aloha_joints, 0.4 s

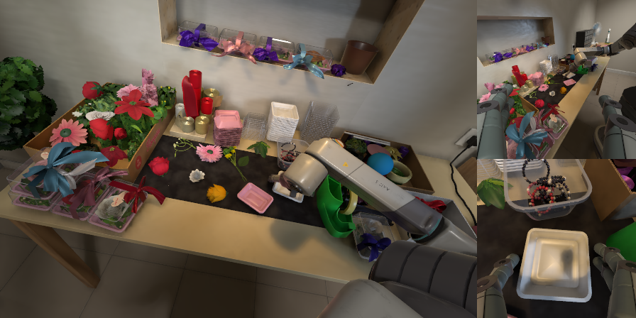R joints -31 53 38 132 -151 87 -24, 399 -534 26, 30 -50 -82, -81 -59 6, 115, tips 0 -67 145, 12 65 146, -12 65 147. L joints 57 26 -10 109 108 -91 48, 578 89 353, -10 -95 -30, -98 14 -14, 126, tips 0 75 145, 12 -74 147, -12 -74 147. Torso joints 168. Camera 190 -55 583, 50 -51 -71, -60 -79 14
[0.995, 0.452, -0.168, 1.898, 1.880, -1.589, 0.842, 1.00, 0.000, 0.075, 0.145, 0.012, -0.074, 0.147, -0.012, -0.074, 0.147, -0.547, 0.920, 0.660, 2.304, -2.643, 1.524, -0.412, 0.91, 0.000, -0.067, 0.145, 0.012, 0.065, 0.146, -0.012, 0.065, 0.147, 0.168]

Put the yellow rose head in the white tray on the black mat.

[0.995, 0.452, -0.168, 1.899, 1.880, -1.589, 0.842, 1.00, 0.000, 0.075, 0.145, 0.012, -0.074, 0.147, -0.012, -0.074, 0.147, -0.540, 0.932, 0.800, 2.363, -2.528, 1.613, -0.496, 0.70, 0.000, -0.053, 0.145, 0.012, 0.051, 0.147, -0.012, 0.051, 0.147, 0.168]
